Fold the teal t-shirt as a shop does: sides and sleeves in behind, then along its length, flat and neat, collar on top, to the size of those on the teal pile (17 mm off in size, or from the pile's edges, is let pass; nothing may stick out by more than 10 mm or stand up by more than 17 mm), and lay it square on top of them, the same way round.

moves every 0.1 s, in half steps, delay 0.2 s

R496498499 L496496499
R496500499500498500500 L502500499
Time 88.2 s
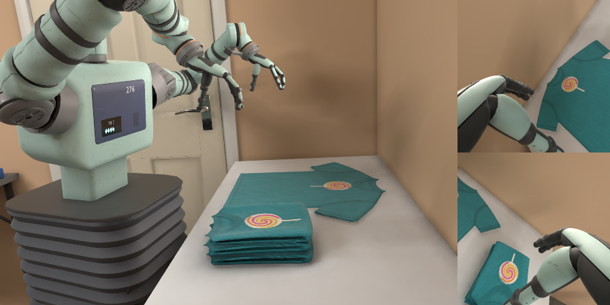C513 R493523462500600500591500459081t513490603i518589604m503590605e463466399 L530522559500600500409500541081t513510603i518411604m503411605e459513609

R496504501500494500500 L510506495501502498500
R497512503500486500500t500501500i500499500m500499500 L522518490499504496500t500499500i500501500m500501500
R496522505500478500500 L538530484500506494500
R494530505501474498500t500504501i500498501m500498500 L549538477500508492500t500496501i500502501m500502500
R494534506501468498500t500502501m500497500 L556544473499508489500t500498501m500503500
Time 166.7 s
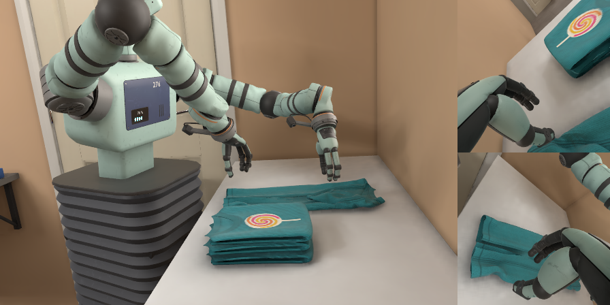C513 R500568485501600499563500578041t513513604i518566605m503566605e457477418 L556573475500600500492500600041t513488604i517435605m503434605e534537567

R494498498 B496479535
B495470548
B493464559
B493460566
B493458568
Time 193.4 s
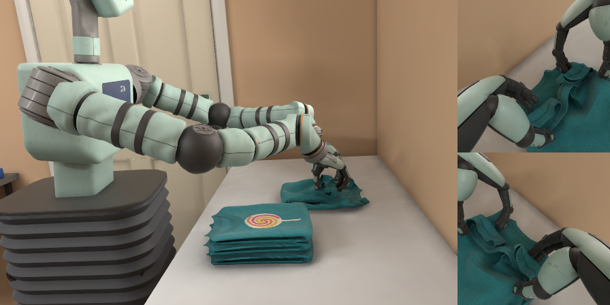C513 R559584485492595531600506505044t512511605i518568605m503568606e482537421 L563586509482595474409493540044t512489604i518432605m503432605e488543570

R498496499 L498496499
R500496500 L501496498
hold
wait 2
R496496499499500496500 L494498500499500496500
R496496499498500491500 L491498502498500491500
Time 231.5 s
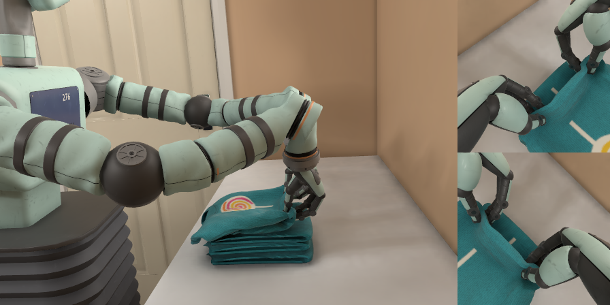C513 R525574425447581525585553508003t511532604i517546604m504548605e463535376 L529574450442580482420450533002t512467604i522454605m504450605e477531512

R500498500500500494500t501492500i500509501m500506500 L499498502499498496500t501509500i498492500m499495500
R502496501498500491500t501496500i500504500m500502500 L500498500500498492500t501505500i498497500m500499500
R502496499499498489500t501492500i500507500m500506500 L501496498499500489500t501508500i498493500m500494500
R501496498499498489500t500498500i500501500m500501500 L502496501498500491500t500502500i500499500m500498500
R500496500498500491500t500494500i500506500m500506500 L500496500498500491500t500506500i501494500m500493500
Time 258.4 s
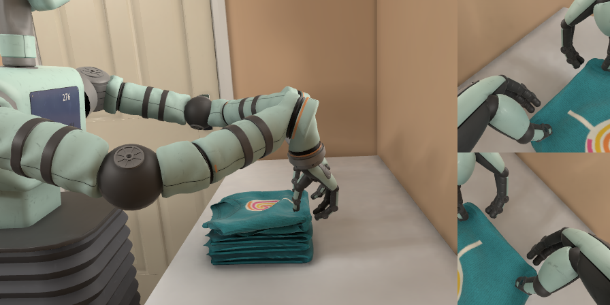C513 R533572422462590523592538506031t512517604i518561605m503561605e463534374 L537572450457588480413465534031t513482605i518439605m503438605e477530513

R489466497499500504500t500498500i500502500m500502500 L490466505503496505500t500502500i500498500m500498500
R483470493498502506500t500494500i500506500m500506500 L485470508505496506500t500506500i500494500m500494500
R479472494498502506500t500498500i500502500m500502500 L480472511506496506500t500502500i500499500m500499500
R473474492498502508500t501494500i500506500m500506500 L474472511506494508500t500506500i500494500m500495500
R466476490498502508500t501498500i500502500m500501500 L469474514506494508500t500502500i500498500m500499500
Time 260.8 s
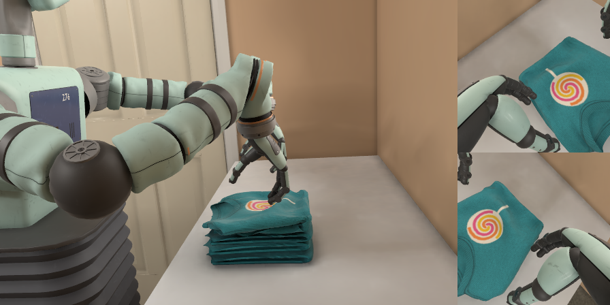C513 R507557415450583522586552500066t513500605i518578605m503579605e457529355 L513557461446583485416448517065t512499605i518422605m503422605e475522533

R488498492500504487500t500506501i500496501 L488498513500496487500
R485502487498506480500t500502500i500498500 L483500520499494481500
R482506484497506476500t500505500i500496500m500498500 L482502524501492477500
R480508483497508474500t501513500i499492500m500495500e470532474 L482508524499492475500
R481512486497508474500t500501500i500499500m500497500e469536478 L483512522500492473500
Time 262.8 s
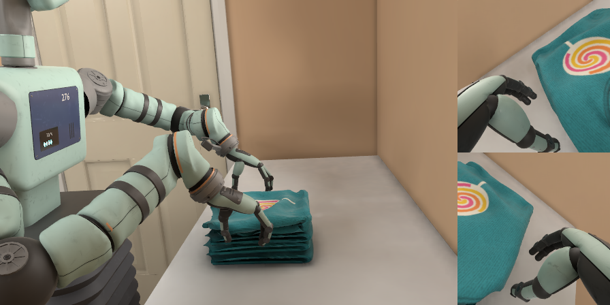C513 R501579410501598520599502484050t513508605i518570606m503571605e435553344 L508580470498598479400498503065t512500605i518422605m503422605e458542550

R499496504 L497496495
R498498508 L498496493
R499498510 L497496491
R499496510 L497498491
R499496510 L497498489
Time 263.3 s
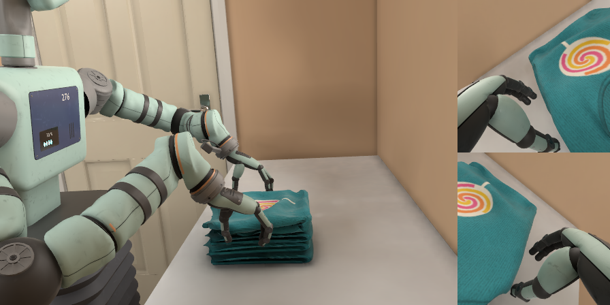C513 R501579411501598520599502484050t513508605i518570606m503571605e436554346 L508580469498598479400498502065t512500605i518422605m503422605e459542548

R498496512 L497496489
R499496510 L497496489
R499496510 L497496489
R498496512 L497496489
R498496512 L497496491
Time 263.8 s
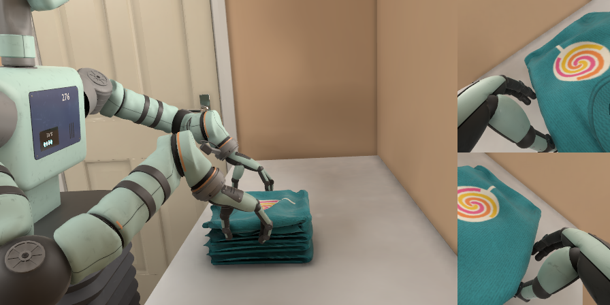C513 R501579414501598520599502484050t513508605i518570606m503571605e438554348 L507580466498598479400498503065t512500605i518422605m503422605e460543546

R499498510t500502500i500498500m500498500 L497498491
R498498508t500508499i500494499m500496499 L498498491
Rt501514498i500490499m500494499 L498496493
R499496502m500494499 Li500499500
R499496502t500506499i500494500m500494500
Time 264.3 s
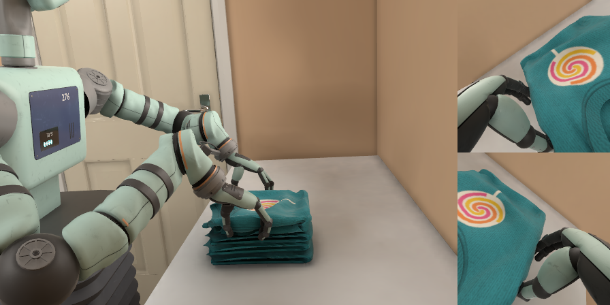C513 R501579417501598520599502484042t513512605i518567605m503568605e439555350 L507580463498598479400498502065t512500605i518422605m503422605e461544544

Rm500495500
Rt499499500
Rt500499501m500497500
Rt500499501
R498496501t500499500m500499500 L499498498
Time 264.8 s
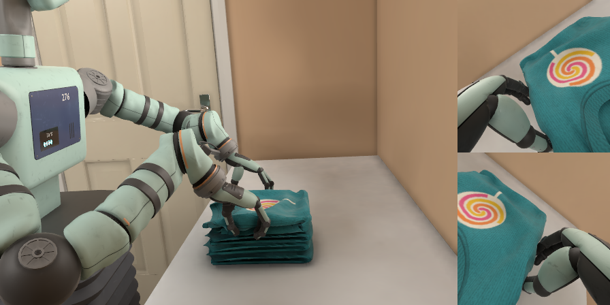C513 R502579417501598520599502484027t513520604i518559605m503560605e439555350 L507580463498598479400498503066t512500605i518421605m503422605e461544544

R497496503t500498500i500501500m500501500 L497496495
R498496506t500497500i500502500m500503500 L497496495
Rm500502501
R498498493 L498498506
R497500482 L499498516
R496500478 L499498523
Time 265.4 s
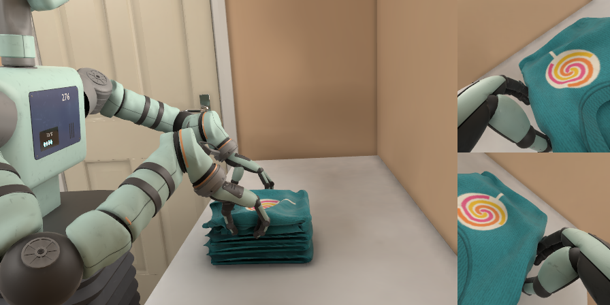C513 R502579418501598520599502484031t513518604i518561605m503561605e439555350 L507580462498598479400498503066t512500605i518421605m503422605e461544543

R494498477 L499498523
R494496477 L500498521
R496496478 L499498523
R497498476 L499498523
R496498478 L500496521
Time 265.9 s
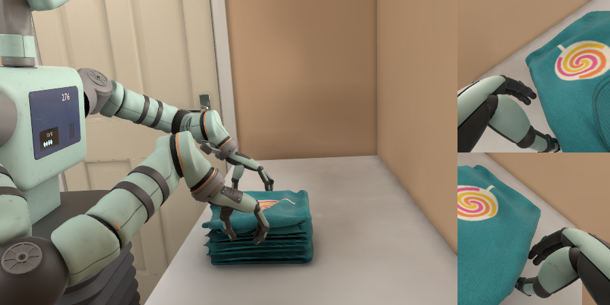C513 R501579412501598521599502484032t513517604i518561605m503561606e436554346 L508580468498598479400498502066t512500605i518421605m503422605e458543549

R498492485501500502500 L500490515499500502500
R500484492500498506500 L502484509500502506500
R502474494501496511500 L504476507501504511500
R504466493501494517500 L505466506501506517500
R506458494500492521500 L508458502502508521500
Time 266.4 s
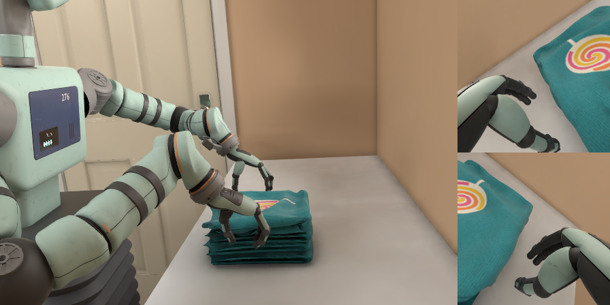C513 R501577407498598521599505485032t513517604i518561605m503561606e436550343 L508578472494598479400495504066t512500605i518421605m503422605e458539552

R507454496501492523500 L508454500501510523500
R510454501503492524500 L510454495501508525500
R515456507503492526500 L514456488501508525500
R519460514503492526500 L517456478501508525500
R521462521503494524500 L519458470499506525500
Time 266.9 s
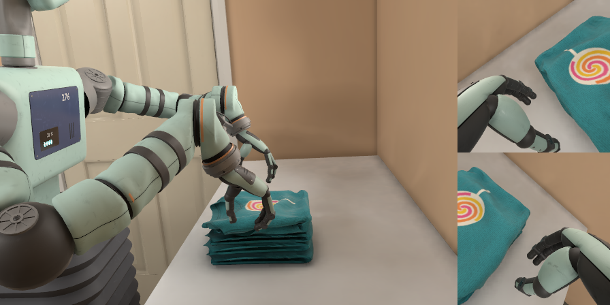C513 R503566407476595522596526492032t513517604i518561605m503561606e446538344 L510567472472594482404474511066t512500605i518421605m503422605e466528548

R520464523504494522500 L521464467499506523500
R518470524503494518500 L519470466499506518500
R513480519502496513500 L513478472498504512500
R507488512502498509500 L505484483500502508500
R502492507 L500490494
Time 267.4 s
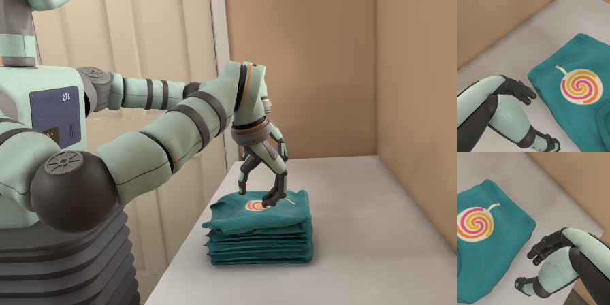C513 R508558412455587522589546499032t513517604i518561605m503561606e456529353 L515558464452586484413454517066t512500605i518421605m503422605e474521535

hold
L498498499
hold
L498498501t501498500i500503500m500503500
R494498498499500496500 L493496504501498496500t501493500i500508500m500505500
R489498495500502494500 L486496506500498492500t500491500i500505500
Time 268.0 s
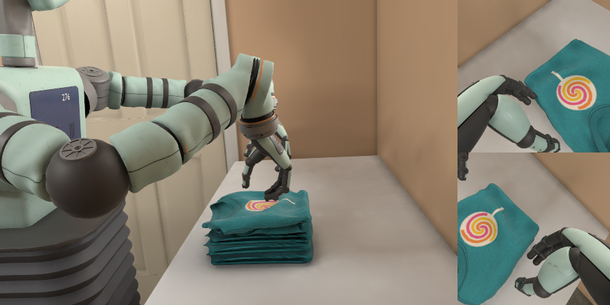C513 R509557413453585522587548500032t513517604i518561605m503561606e457528354 L516557462449585484414452517066t512500605i518421605m503422605e474521534

R483498493500506487500 L475500513502496488500t500496500i500505500m500505500
R478502491499508483500 L467502519501494482500t500496500i500504500m500505500
R474506488498508479500e474528475 L462506522501492477500t500501500i500501500m500501500
R474510488497510476500 L460508523503490476500t500491500i500505500m500502500
R476514489497510474500 L463512520503492476500t500499500i500502500m500502500
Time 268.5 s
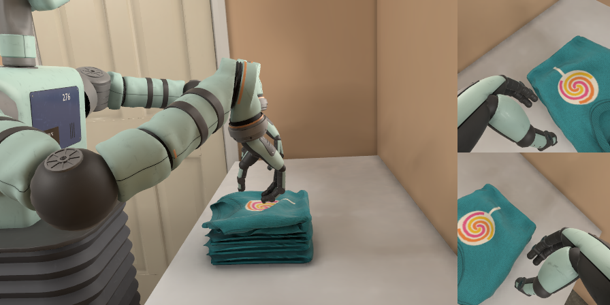C513 R506558412464590523592538495032t513517604i518561605m503561606e452532348 L511558466461590483408463513050t513492605i518429605m503429605e470522543

R478516491497510474500 L466516517501492475500t500493500i500506500m500504500
R481518492497510474500 L471520514502490473500t500502500i500499500m500502500
R483520495497510474500 L476520511504492474500i500499500
R487520496499508477500 L483522507503492478500
R492522498499508481500 L489524503502492480500
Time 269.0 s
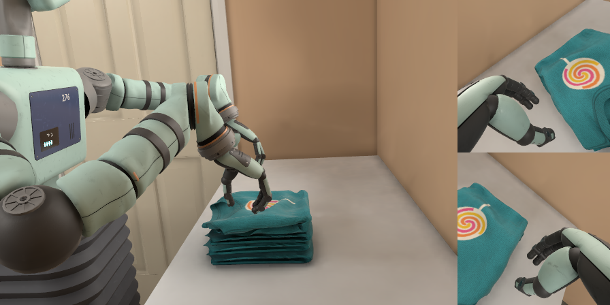C513 R501563409490597523598514485032t513517604i518561605m503561606e443540342 L503563471486597482401487504043t513488605i518433605m503432605e464526552

R496530499499506489500 L494530500502496488500
R496536499 L498534501
R498536499 L498538501
R499536502 L498538499
R498530508 L497534495
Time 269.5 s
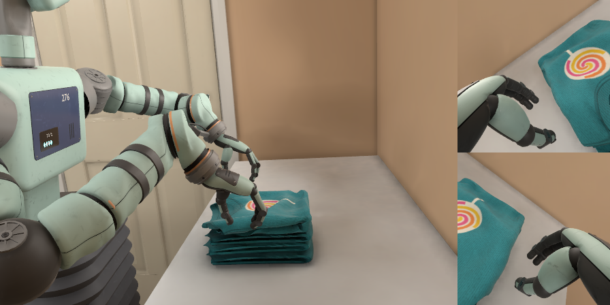C513 R500572408502597523598502480032t513517604i518561605m503561606e437548342 L501572472499599483400499500046t513490605i518432605m503432605e461533552

R497522510 L497526489
R499516510 L497516489
R500508508 L498508491
R498502506 L497502495
R499498504 L497498495
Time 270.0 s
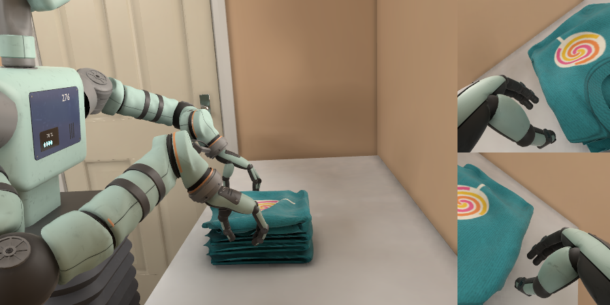C513 R501579411502597523598503480032t513517604i518561605m503561606e436551344 L501580470498599483400498500046t513490605i518432605m503432605e460538550

R498496506 L496496493
R497496510 L497496491
R498496512 L497496491
R500496513 L497496489
R498496512 L497496489
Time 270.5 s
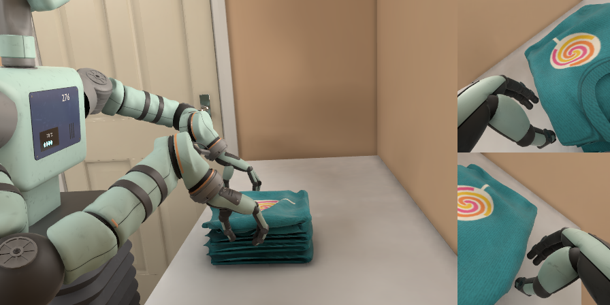C513 R501579413502597523598503480032t513517604i518561605m503561606e437552346 L501580468498599483400498500046t513490605i518432605m503432605e461539548

R498496512 L497496489
R498496512 L497498489
R500496513 L497498489
R500496513 L497496489
R498496512 L497496489
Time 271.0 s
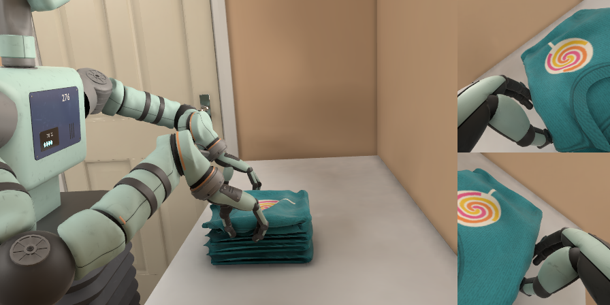C513 R501579416502597523598503480032t513517604i518561605m503561606e439553348 L501580465498599483400498500046t513490605i518432605m503432605e463539545

R498496512 L497496489
R498496514 L497496491
R498496512 L497496491
R498496512 L497494491
R498496512 L498494491
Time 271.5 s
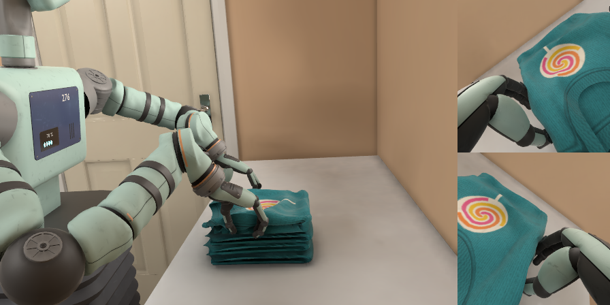C513 R501579419502597523598503480032t513517604i518561605m503561606e441553351 L500580462498599483400498500046t512490605i518432605m503432605e464540543

R499496510 L498496493
R500496506t500500501 L497496495
R499496504 L497496495
hold
hold
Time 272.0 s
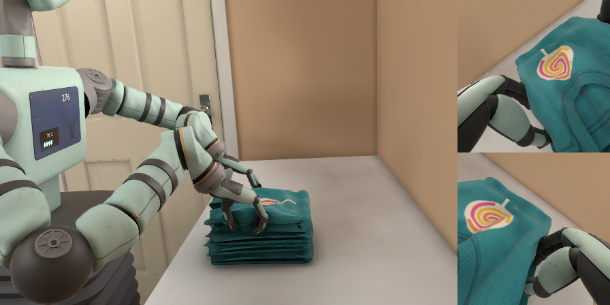C513 R502578422502597523598503480032t513517605i518561605m503561606e442553353 L500579460498599483400498500046t512490605i518432605m503432605e465540541

hold
hold
hold
Rt500500499
hold
Rt500499499
hold
hold
hold
Rt500500501
Lm500499500
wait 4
Rt500500499
hold
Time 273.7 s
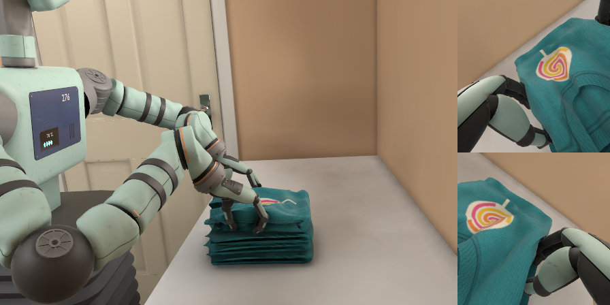C513 R502578422502597523598503480032t512517604i518561605m503561606e442553353 L500579460498599483400498500046t513490605i518432605m503431605e465540541

hold
hold
hold
Rt500500501
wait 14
L498498501
R497498491 L500498508
R495498482 L500498515
R496498478 L499498518
R497498476 L499498518
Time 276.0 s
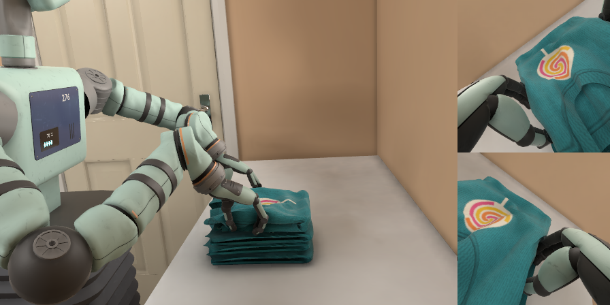C513 R501579420502597523598503480032t512517605i518561605m503561606e441553351 L501579461498599483400498500046t513490605i518432605m503431605e464540543

R497496476 L501498519
R496496478 L500498521
R496498478 L500498521
R496498478 L500496521
R496496478 L500496521
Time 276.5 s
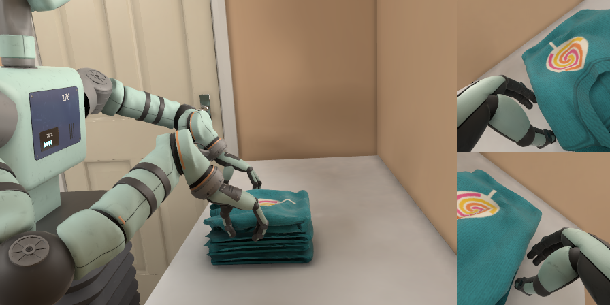C513 R501579414502597523598503480032t512517605i518561605m503561606e438552346 L501580467498599483400498500046t513490605i518432605m503431605e461539548

R498496479 L499496518
R498492487499498502500 L500492513499502502500
R498486493499496504500 L500486508499502504500
R499474496499494510500 L502476507497504510500
R499466496500492515500 L504466507497508516500
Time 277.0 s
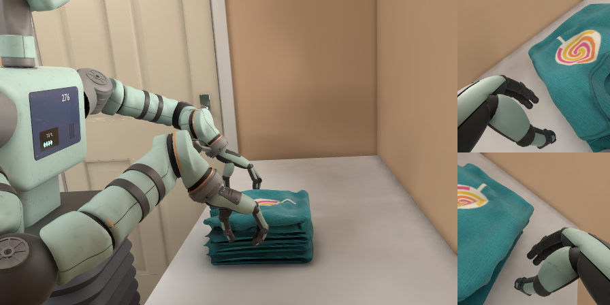C513 R500577409500597522598504482032t512517605i518561605m503561606e436550343 L501578471497598483400497501046t513490605i518432605m503431605e460537552

R500460494499490518500 L506460508499510518500
R501454496498490520500 L507456504498510520500
R502452499501490519500 L508454500498508520500
R504456501501492519500 L509454497498508520500
R505458506502492520500 L513454491498506520500
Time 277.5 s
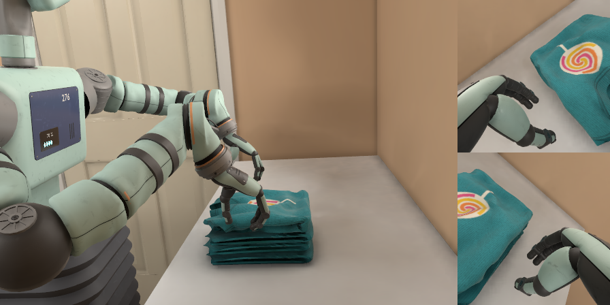C513 R500567408482596521597520490032t512517605i518561605m503561606e443540342 L503568472478596482403480509046t513490605i518432605m503431605e463527553

R505458510503494518500 L517456486499506518500
R509458513503494518500 L518458481499506516500
R510460516503494518500 L520460477499506516500
R509466517502494515500 L520464475499504516500
R509472519502496513500 L518468474500504515500
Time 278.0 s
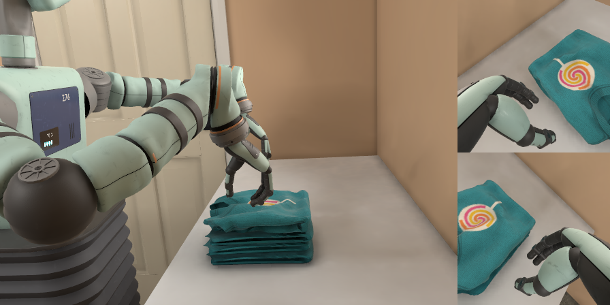C513 R502556411464591522593538497032t512517605i518561605m503561606e452529346 L508557468460590483408463515046t513490605i518432605m503431605e469519546

R506478514501498511500 L512476481500504508500
R503486509500498506500 L508486488501502504500
hold
L498496499
hold
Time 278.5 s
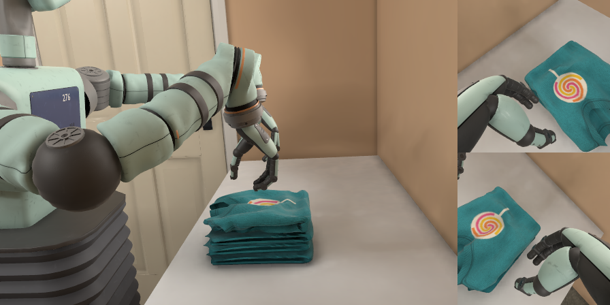C513 R504552414456587521589545500032t512517605i518561605m503561606e456524350 L511552463452586484412455517046t513490605i518432605m503431605e473515539

hold
R498496499i500501500
Rt513506500i501510501m500504501
Rt534522493i502528498m500522502
Rt543540480i504546486m500543498
Rt532552467i504545479m500554485
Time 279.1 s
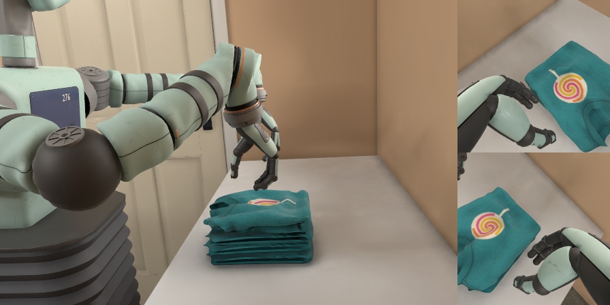C513 R504552414456587521589545500035t526523605i518572606m503567607e456524350 L511552464453587484412455517046t513490605i518432605m503431605e473515539

Rt503554461m501543481
Rt490536473i501513490
Rt487517488i501507493m501510491
Rt492505498m500506494
Rt496502500
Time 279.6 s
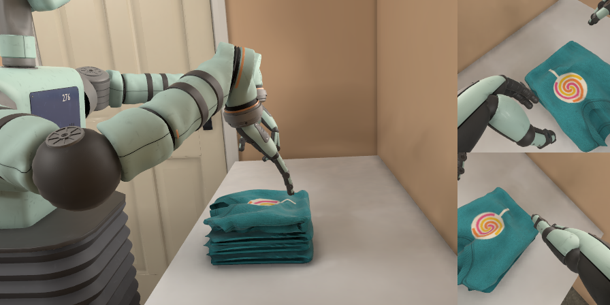C513 R504552414456587521589545500023t550585563i522617585m504625590e456524350 L511552464453587484412455517046t513490605i518432605m503431605e473515539

R497498503499500498500
R497498510498500493500
R499498516494500486500
R499500523491500483500e506514516
R500506527490500478500
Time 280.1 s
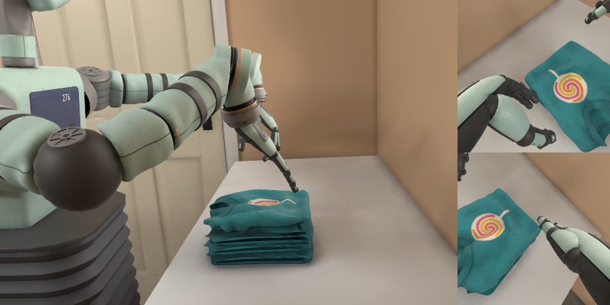C513 R505552416461590519592540499025t546587563i523620582m504629586e456525351 L511552464453587484412455517046t513490605i518432605m503431605e473515539

R500514527489500476500
R498518527487500473500
R498520527487500473500
R497524522489500474500
R496528520489500474500
